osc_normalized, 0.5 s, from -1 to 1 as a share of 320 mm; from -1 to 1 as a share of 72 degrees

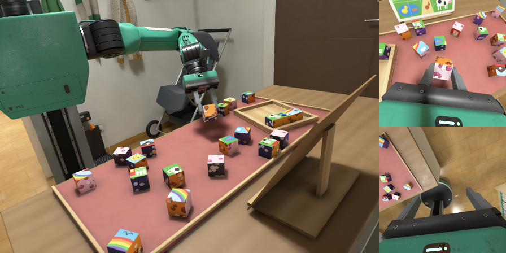R 514 -199 331, 0 0 -100, 0 -100 0, 110. L 415 448 103, 68 -18 -71, -27 -96 -1, 39. Base. Camera 1077 73 385, -83 38 -41, 46 88 -11

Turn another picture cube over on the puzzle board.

[0.002, 0.000, -0.001, 0.000, 0.000, 0.000, -1.00, -0.020, 0.004, -0.173, 0.001, -0.008, -0.001, 0.31, 0.000, 0.000, 0.001]
